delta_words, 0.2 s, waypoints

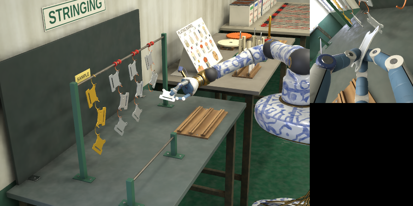R 54 722 1845, -75 14 -64, -16 91 39, 0, tips 0 -8 147, 6 5 146, -6 5 146. Base. Camera 855, -1 38 92, 100 4 0

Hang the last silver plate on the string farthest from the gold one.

R left 12 up 7 away 3 tipnear 1 ccw 9 tipleft 5 open 2t499515492i485490490m515489489 B500500500
